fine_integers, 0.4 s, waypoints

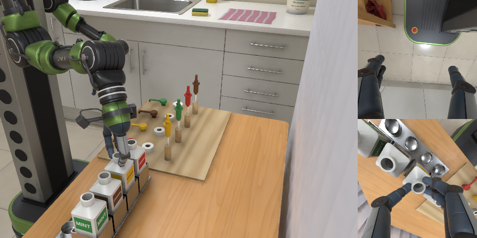R 536 -443 910, -4 3 -100, -71 70 5, 20, tips 0 -18 145, 12 19 146, -12 18 146. L 122 222 696, 0 0 -100, -100 0 0, 126, tips 0 75 145, 12 -74 147, -12 -74 147. Base. Camera 871 -1015 1394, -27 82 -50, 95 31 1
53596,-44288,90971,12009,-28735,-639,1952,0,-1838,14481,1151,1854,14621,-1152,1794,14623,12182,22164,69639,22203,-22208,-31,12610,0,7518,14543,1151,-7407,14654,-1152,-7407,14654,0,0,0

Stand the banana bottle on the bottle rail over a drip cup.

53558,-44238,90312,12021,-28751,-616,1948,0,-1990,14478,1152,1907,14619,-1152,1850,14624,12186,22159,69638,22205,-22210,-36,12610,0,7519,14542,1152,-7410,14652,-1151,-7410,14652,6,1,1
